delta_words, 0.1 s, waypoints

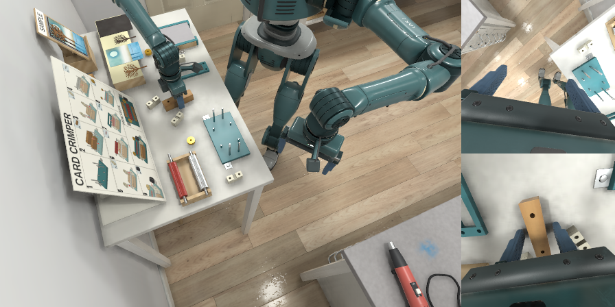R -182 810 631, 0 100 0, 50 0 -86, 53. L 189 630 309, 0 100 0, -87 0 49, 110. Base. Camera 832, 1 89 46, 100 -1 0

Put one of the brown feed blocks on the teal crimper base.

R up 1 ccw 1 close 41 L up 1 tipaway 0 B500500500
